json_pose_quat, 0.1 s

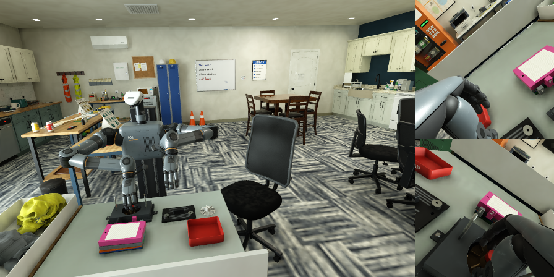R 546 -6 858, 1 9 -100, 100 -1 1, 39, tips 16 20 123, 26 75 125, 6 77 125, -15 74 121. L 620 184 992, 1 0 -100, -100 1 -1, 37, tips 17 -20 124, 26 -73 125, 6 -74 124, -15 -74 121. Base. Camera 1586 238 1491, -95 14 -28, 15 99 -4
{"right": {"position": [0.546, -0.006, 0.858], "rotation": [0.029, -0.711, -0.702, -0.034], "gripper": 0.039, "thumb": [0.016, 0.020, 0.123], "index": [0.026, 0.075, 0.125], "middle": [0.006, 0.077, 0.125], "ring": [-0.015, 0.074, 0.121]}, "left": {"position": [0.620, 0.184, 0.992], "rotation": [0.003, -0.702, 0.712, -0.001], "gripper": 0.037, "thumb": [0.017, -0.020, 0.124], "index": [0.026, -0.073, 0.125], "middle": [0.006, -0.074, 0.124], "ring": [-0.015, -0.074, 0.121]}, "base": [0.000, 0.000, 0.000]}

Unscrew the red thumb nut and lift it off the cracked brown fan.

{"right": {"position": [0.554, 0.013, 0.860], "rotation": [0.029, -0.710, -0.703, -0.034], "gripper": 0.037, "index": [0.026, 0.074, 0.125], "middle": [0.006, 0.073, 0.124]}, "left": {"position": [0.619, 0.186, 0.992], "rotation": [0.003, -0.703, 0.711, -0.003], "index": [0.026, -0.074, 0.125], "middle": [0.006, -0.073, 0.124]}, "base": [0.000, 0.000, 0.001]}
